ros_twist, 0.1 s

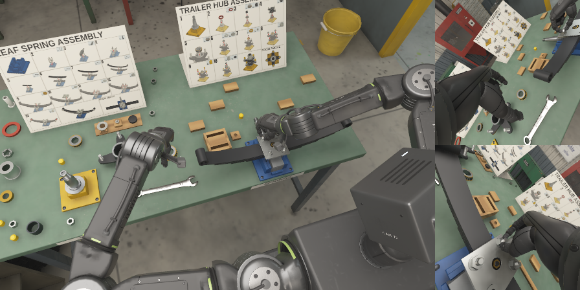R 483 -1 115, 0 0 -100, 91 42 0, 0, tips 11 30 103, 14 48 104, 6 37 62, -9 35 55, -18 33 50. L 452 310 233, 0 0 -100, -90 43 0, 45, tips 13 0 104, 13 -79 106, 6 -37 62, -8 -34 55, -18 -33 50. Base. Camera 41 323 988, 45 -17 -88, -30 -95 3

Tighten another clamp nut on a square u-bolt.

right_twist: {linear: {x: 0.000, y: 0.000, z: 0.000}, angular: {x: 0.00, y: 0.00, z: 0.00}}
right_gripper: {position: 0.007}
right_thumb: {thumb_x: 0.011, thumb_y: -0.032, thumb_z: 0.000}
right_index: {index_x: 0.003, index_y: 0.030, index_z: -0.001}
right_middle: {middle_x: 0.000, middle_y: 0.000, middle_z: 0.000}
right_ring: {ring_x: 0.000, ring_y: 0.000, ring_z: 0.000}
right_little: {little_x: 0.000, little_y: 0.000, little_z: 0.000}
left_twist: {linear: {x: 0.000, y: 0.000, z: 0.000}, angular: {x: 0.00, y: 0.00, z: 0.00}}
left_gripper: {position: 0.045}
left_thumb: {thumb_x: 0.000, thumb_y: 0.000, thumb_z: 0.000}
left_index: {index_x: 0.000, index_y: 0.000, index_z: 0.000}
left_middle: {middle_x: 0.000, middle_y: 0.000, middle_z: 0.000}
left_ring: {ring_x: 0.000, ring_y: 0.000, ring_z: 0.000}
left_little: {little_x: 0.000, little_y: 0.000, little_z: 0.000}
cmd_vel: {linear: {x: 0.000, y: 0.000}, angular: {z: 0.00}}
